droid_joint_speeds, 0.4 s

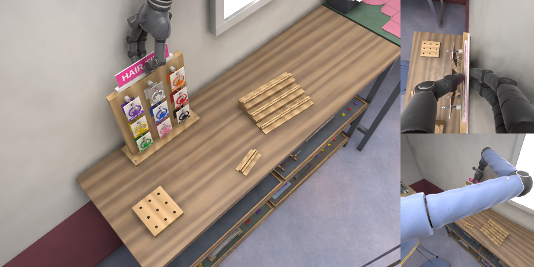R joints 85 38 -85 85 -68 3 148, 926 -141 368, 17 37 -91, 97 -22 9, 14, tips 0 -19 176, 15 17 178, -15 18 178. Torso joints 912. Base. Camera 340 300 1069, 37 -41 -83, -79 -61 -5

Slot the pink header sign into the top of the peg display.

[0.05, 0.01, 0.04, 0.04, -0.07, 0.02, 0.05, 0.69, 0.000, -0.046, 0.003, 0.000, 0.045, 0.000, 0.000, 0.044, 0.000, 0.000, 0.000, 0.000, 0.000]
